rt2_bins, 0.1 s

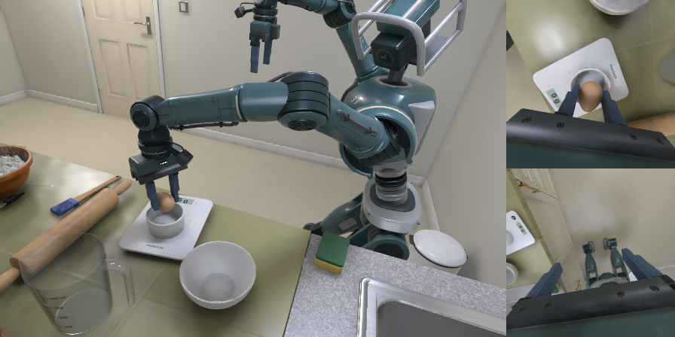R 414 43 1244, 0 0 -100, 0 -100 0, 110. L 483 486 1016, -9 4 -100, 49 87 -1, 40. Camera 135 966 1473, 24 -81 -53, -94 -33 7

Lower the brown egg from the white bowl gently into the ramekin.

0 128 128 128 128 128 128 0 128 128 127 128 128 128 168
